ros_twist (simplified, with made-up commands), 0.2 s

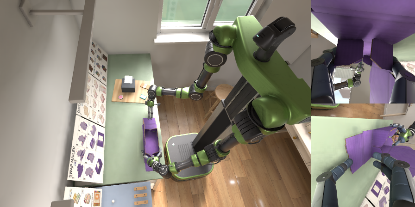R 430 -226 39, 19 79 -58, -1 59 81, 47, tips 0 -33 145, 12 31 147, -12 31 147. L 458 66 39, -10 -80 -59, 99 -11 -2, 119, tips 0 72 145, 12 -63 147, -12 -64 149. Base. Camera 591 453 1387, -15 -51 -85, -98 18 6

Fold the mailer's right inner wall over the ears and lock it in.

right_twist: {linear: {x: 0.000, y: 0.006, z: 0.036}, angular: {x: 0.00, y: 0.00, z: 0.00}}
right_gripper: {position: 0.046}
right_thumb: {thumb_x: 0.000, thumb_y: 0.000, thumb_z: 0.000}
right_index: {index_x: 0.000, index_y: 0.000, index_z: 0.000}
right_middle: {middle_x: 0.000, middle_y: 0.000, middle_z: 0.000}
left_twist: {linear: {x: 0.000, y: -0.002, z: 0.000}, angular: {x: 0.00, y: 0.00, z: 0.00}}
left_gripper: {position: 0.104}
left_thumb: {thumb_x: 0.000, thumb_y: 0.000, thumb_z: 0.000}
left_index: {index_x: 0.000, index_y: 0.000, index_z: 0.000}
left_middle: {middle_x: 0.000, middle_y: 0.000, middle_z: 0.000}
cmd_vel: {linear: {x: 0.000, y: 0.000}, angular: {z: 0.00}}
